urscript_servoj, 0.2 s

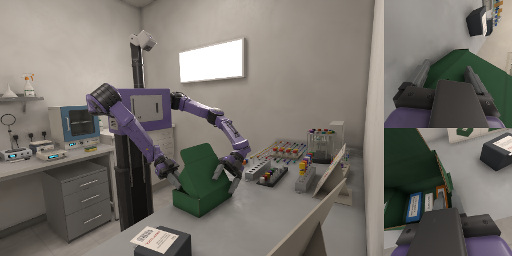R joints 100 15 35 116 -145 -87 168, 511 -91 904, 87 6 -50, 4 -100 -5, 20. L joints 67 28 88 57 -28 -55 -8, 620 58 889, 10 -79 -61, -40 -59 70, 87. Torso joints 831. Base. Camera 1171 -607 1262, -74 66 -14, 67 74 -4
servoj([1.7524, 0.2693, 0.6051, 2.0323, -2.5355, -1.5221, 2.9377]) # right
rq_move(201) # right
servoj([1.1779, 0.4872, 1.5383, 0.9888, -0.4881, -0.9658, -0.1416]) # left
rq_move(19) # left
set_torso([0.831])
set_base([0.000, 0.000, 0.0000])

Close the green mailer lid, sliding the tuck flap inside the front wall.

servoj([1.7589, 0.2955, 0.6208, 2.0765, -2.5244, -1.5583, 2.9325]) # right
servoj([1.1776, 0.4900, 1.5361, 0.9963, -0.4918, -0.9631, -0.1404]) # left
